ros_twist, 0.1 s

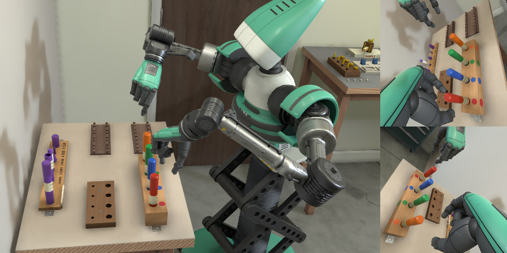R 489 -33 223, 18 -11 -98, 53 84 1, 26, tips 15 18 125, 15 75 126, 6 44 73, -10 40 66, -21 38 58. L 525 209 186, 17 4 -98, -23 97 0, 21, tips 15 -21 125, 15 -71 126, 7 -44 74, -10 -40 66, -21 -39 60. Base. Camera 956 1001 843, -45 -73 -51, -88 47 9

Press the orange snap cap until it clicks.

right_twist: {linear: {x: -0.004, y: -0.160, z: 0.067}, angular: {x: 0.00, y: 0.00, z: 0.00}}
right_gripper: {position: 0.031}
right_thumb: {thumb_x: 0.000, thumb_y: 0.000, thumb_z: 0.000}
right_index: {index_x: 0.000, index_y: 0.000, index_z: 0.000}
right_middle: {middle_x: 0.000, middle_y: 0.000, middle_z: 0.000}
right_ring: {ring_x: 0.000, ring_y: 0.000, ring_z: 0.000}
right_little: {little_x: 0.000, little_y: 0.000, little_z: 0.000}
left_twist: {linear: {x: 0.000, y: 0.000, z: 0.000}, angular: {x: 0.00, y: 0.00, z: 0.00}}
left_gripper: {position: 0.021}
left_thumb: {thumb_x: 0.000, thumb_y: 0.000, thumb_z: 0.000}
left_index: {index_x: 0.000, index_y: 0.000, index_z: 0.000}
left_middle: {middle_x: 0.000, middle_y: 0.000, middle_z: 0.000}
left_ring: {ring_x: 0.000, ring_y: 0.000, ring_z: 0.000}
left_little: {little_x: 0.000, little_y: 0.000, little_z: 0.000}
cmd_vel: {linear: {x: 0.000, y: 0.000}, angular: {z: 0.00}}
